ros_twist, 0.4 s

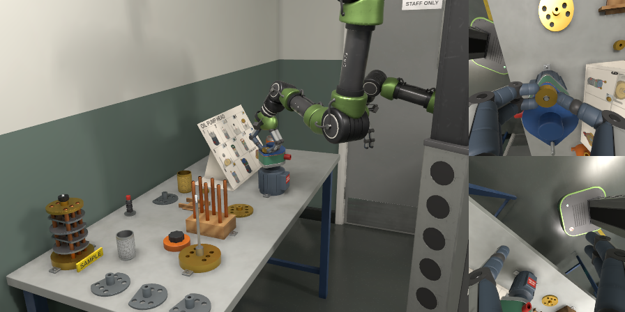R 369 -143 202, 0 0 -100, -98 18 0, 120, tips 0 -69 145, 12 68 147, -12 68 146. L 525 172 182, -1 1 -100, 94 33 0, 21, tips 0 20 129, 12 -19 131, -12 -18 130. Base. Camera -648 1112 646, 79 -54 -30, -57 -82 -3

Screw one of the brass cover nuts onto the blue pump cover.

right_twist: {linear: {x: -0.001, y: 0.001, z: 0.000}, angular: {x: 0.00, y: 0.00, z: 0.00}}
right_gripper: {position: 0.120}
right_thumb: {thumb_x: 0.000, thumb_y: 0.000, thumb_z: 0.000}
right_index: {index_x: 0.000, index_y: 0.000, index_z: 0.000}
right_middle: {middle_x: 0.000, middle_y: 0.000, middle_z: 0.000}
left_twist: {linear: {x: -0.025, y: -0.010, z: 0.021}, angular: {x: 0.00, y: 0.00, z: 0.00}}
left_gripper: {position: 0.035}
left_thumb: {thumb_x: 0.000, thumb_y: 0.022, thumb_z: 0.000}
left_index: {index_x: 0.000, index_y: -0.025, index_z: 0.000}
left_middle: {middle_x: 0.000, middle_y: -0.025, middle_z: 0.001}
cmd_vel: {linear: {x: 0.000, y: 0.000}, angular: {z: 0.000}}
